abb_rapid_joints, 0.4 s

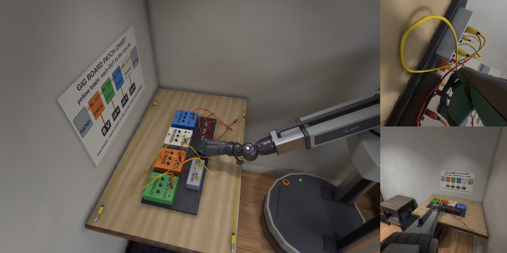R joints -25 65 90 -106 -29 37, 729 174 88, 70 -64 -30, 68 74 -1, 0, tips 16 38 104, 20 57 103, 7 33 70, -8 28 64, -17 31 57. Torso joints 695. Base. Camera 548 820 902, 25 -64 -72, -94 -35 -1
MoveAbsJ [-24.9,65.0,89.9,-105.9,-29.3,36.5], vmax, fine, tool0;
g_MoveTo 0.0;
Set_thumb [15.7,37.6,104.1];
Set_index [19.8,57.0,103.3];
Set_middle [6.6,32.7,69.9];
Set_ring [-7.5,28.5,64.0];
Set_little [-16.8,31.0,56.5];
Set_torso [694.7];
Set_base [0.0,0.0,0.0];

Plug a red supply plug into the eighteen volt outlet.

MoveAbsJ [-24.8,64.2,93.6,-107.1,-29.4,37.9], vmax, fine, tool0;
Set_thumb [19.7,54.7,92.8];
Set_index [22.2,42.6,92.9];
Set_middle [6.6,32.8,69.8];
Set_ring [-8.0,28.9,63.2];
Set_little [-15.8,31.1,57.8];
